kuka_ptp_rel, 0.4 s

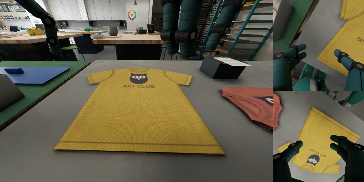R joints 102 56 -63 129 100 -95 -25, 344 -90 180, 0 0 -100, -51 86 0, 68, tips 0 -48 146, 12 37 147, -12 37 147. L joints 82 76 -50 126 -83 97 11, 388 225 161, 0 0 -100, 51 -86 -1, 70, tips 0 48 146, 12 -38 147, -12 -38 147. Torso joints 442. Base. Head 0 35. Camera 193 0 198, 82 0 -57, 0 -100 0

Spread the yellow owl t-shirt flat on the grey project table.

R: PTP_REL {A1 -3.85, A2 2.00, A3 -0.19, A4 3.61, A5 -2.89, A6 1.04, A7 -12.26}
R: GRIP(44.7)
R: SET_thumb({thumb_x 0.0, thumb_y 13.4, thumb_z 0.1})
R: SET_index({index_x 0.0, index_y -3.2, index_z 0.1})
R: SET_middle({middle_x 0.0, middle_y -3.2, middle_z 0.1})
L: PTP_REL {A1 -1.11, A2 -1.66, A3 -1.20, A4 4.37, A5 -1.99, A6 -1.72, A7 17.94}
L: GRIP(45.6)
L: SET_thumb({thumb_x 0.0, thumb_y -12.5, thumb_z 0.0})
L: SET_index({index_x 0.0, index_y 5.2, index_z 0.1})
L: SET_middle({middle_x 0.0, middle_y 5.2, middle_z 0.1})
